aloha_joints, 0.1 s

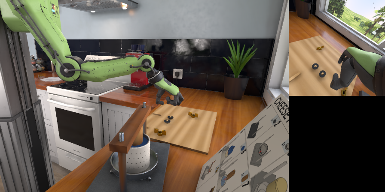R joints 22 1 78 -64 17, 617 -154 109, 1 16 -99, 97 -24 -3, 24, tips 16 20 106, 17 74 108, 6 44 74, -10 40 66. Torso joints 940. Base. Camera 442 -855 373, 9 95 -29, 100 -9 1
[0.390, 0.013, 1.365, -1.124, 0.298, 0.25, 0.016, 0.020, 0.106, 0.017, 0.074, 0.108, 0.006, 0.044, 0.074, -0.010, 0.040, 0.066, 0.940, 0.000, 0.000, 0.000]

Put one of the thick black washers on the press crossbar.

[0.417, -0.047, 1.176, -0.910, 0.301, 0.26, 0.016, 0.020, 0.106, 0.017, 0.074, 0.108, 0.006, 0.044, 0.074, -0.010, 0.040, 0.067, 0.940, 0.000, 0.000, -0.001]
